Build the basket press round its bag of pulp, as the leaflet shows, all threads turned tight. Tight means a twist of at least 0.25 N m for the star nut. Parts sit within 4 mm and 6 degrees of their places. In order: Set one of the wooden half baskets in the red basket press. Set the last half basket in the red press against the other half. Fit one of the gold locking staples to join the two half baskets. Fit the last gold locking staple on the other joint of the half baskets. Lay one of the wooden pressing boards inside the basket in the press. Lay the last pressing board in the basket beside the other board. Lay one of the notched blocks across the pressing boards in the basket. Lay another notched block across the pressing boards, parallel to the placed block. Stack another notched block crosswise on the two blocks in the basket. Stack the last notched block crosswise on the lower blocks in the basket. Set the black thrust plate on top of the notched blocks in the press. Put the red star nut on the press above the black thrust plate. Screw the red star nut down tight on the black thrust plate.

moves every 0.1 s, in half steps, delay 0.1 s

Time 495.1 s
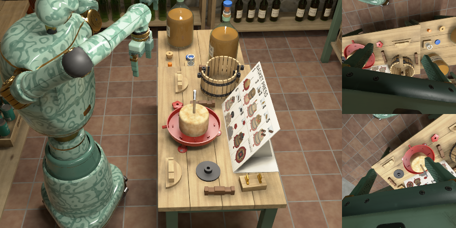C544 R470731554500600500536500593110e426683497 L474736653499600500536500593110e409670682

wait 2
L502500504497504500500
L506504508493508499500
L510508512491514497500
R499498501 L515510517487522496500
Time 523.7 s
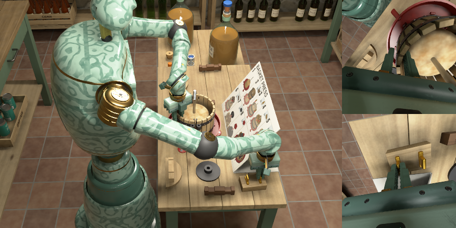C544 R586826493500600500401500489007e524745466 L503803554500600500584500554023e504737625

R500474500 L500476500
R500454500 L499454499
R490440499500496500500 L499444507500502500500
R477436503500488500500 L498448526500504500500
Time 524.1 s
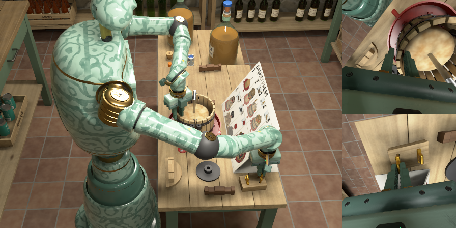C544 R586819493500600500401500489007e524742464 L503797554500600500584500554023e504733625

R457434520500476500500 L496464562500508500500e479480563
R436432542499466501500 L497482596500514500500e459496596
R427436560499462501500 L498496616500516500500e442504611
R429444570501460501500 L498506622501518501500e428510611
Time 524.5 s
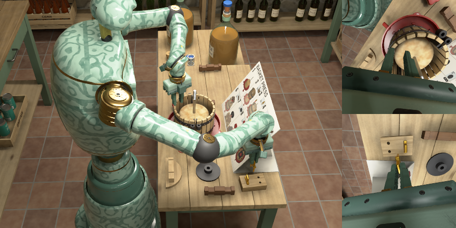C544 R575805499501600500405501470007e523734454 L503790569501600500588500547023e500728639

R437448578501462501500 L501520622501518501500
R445448585499464501500 L504530622501520501503
R452450592499464501500 L504540619501520501500
R456452596501466501500 L506548616503520500507
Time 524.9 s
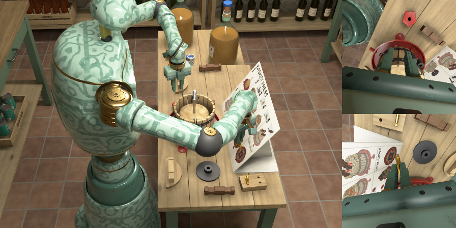C544 R562794516501600499417500444007e525728455 L503795595500600499594501534026e482731661

R459456596501468501500 L508552612501520499500
R460458597500468500500 L509554610501522499507
R458462597500468500500 L509554610501522499500
R452466598500466500500 L509552610501520499504
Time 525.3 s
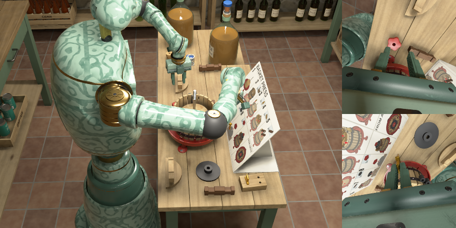C544 R553785537500600500433500426007e529723468 L505807620500600500598500519040e462734673

R449470595501464501500 L507550609503520500500
R446476595501466501500 L507548603501520501500
R446482595501468499500 L505536579500516500500
R446486598501468499500 L504524554501510499500
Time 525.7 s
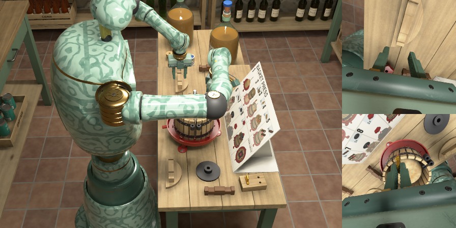C544 R542779559500600500455500411007e531719486 L507818642499600500600501505044e451735677

R446490598501468501500 L502512527501506499500
R446496598501468501500 L500504508
R446510592501466499500
R445522585501464499500
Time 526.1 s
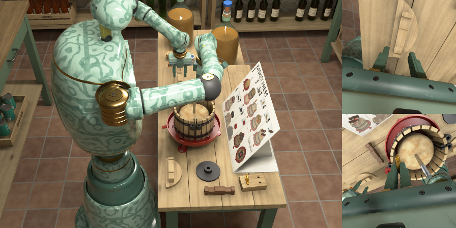C544 R530778580499600500478499402007e528717506 L507820648500600500600500501044e448735678

R454532558501468499500
R468536528501474499500
R485524508501484501500
R496508499501494501500
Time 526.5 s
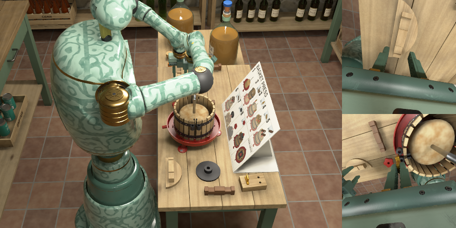C544 R522785591500600500500500400007e523720520 L507820648500600500600500501044e448735678

R499500499
hold
R500500497
R504506493500502500500
R507512490
